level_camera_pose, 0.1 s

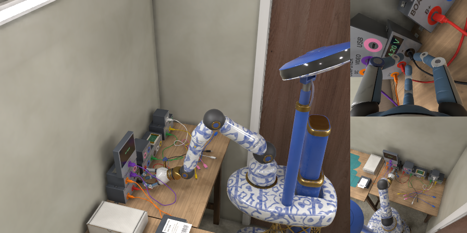R -212 1298 1434, -87 40 28, 38 92 -13, 26, tips 0 -20 147, 18 10 147, -19 11 147. Base. Camera 2189, -2 54 84, 100 4 0
R447825609413540528538592487026t500500500i500500500m500500500 B500500500

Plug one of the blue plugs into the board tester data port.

R452819612413540528538592487025m501499500
